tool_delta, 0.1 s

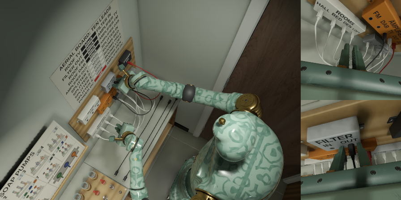R -197 1200 649, -64 69 34, 47 1 88, 28. L -193 1315 446, -48 61 62, 37 -50 78, 8. Base. Camera 1593, -2 91 42, 100 2 0

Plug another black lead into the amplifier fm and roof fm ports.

R500501498500500500500 L500500500500500500501 B500500500
